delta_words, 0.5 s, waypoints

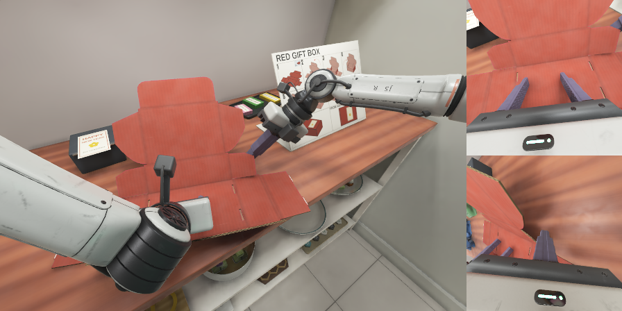R 43 361 422, -60 80 0, 78 58 26, 0. L -123 374 268, -16 70 70, 98 0 22, 84. Base. Camera 394, 0 64 77, 100 0 0

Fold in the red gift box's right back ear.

R down 3 away 2 tipaway 0 open 1 L down 12 tipnear 1 open 1 B500500500
